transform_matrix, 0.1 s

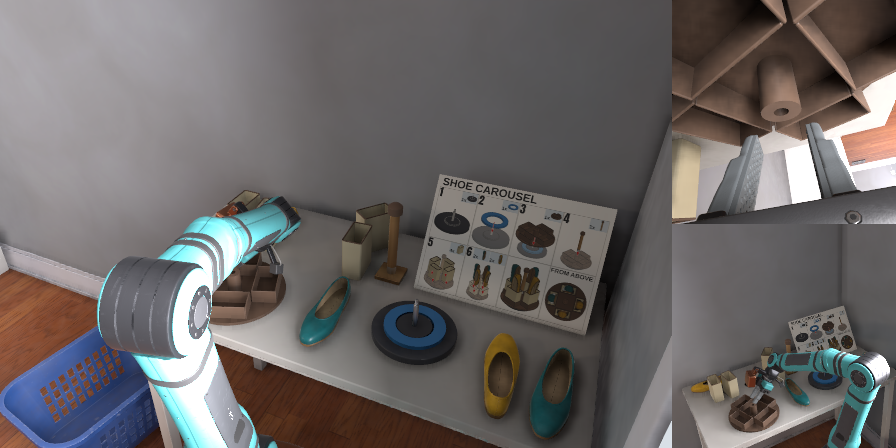R 465 137 97, 22 60 -77, -94 35 0, 37. Camera -599 -334 925, 83 17 -53, 20 -98 0
matrix: -0.265 -0.938 0.224 0.465 -0.719 0.347 0.603 0.137 -0.643 -0.002 -0.766 0.097; gripper: 0.037

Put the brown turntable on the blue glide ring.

matrix: -0.265 -0.938 0.225 0.466 -0.718 0.348 0.603 0.138 -0.644 -0.001 -0.765 0.092
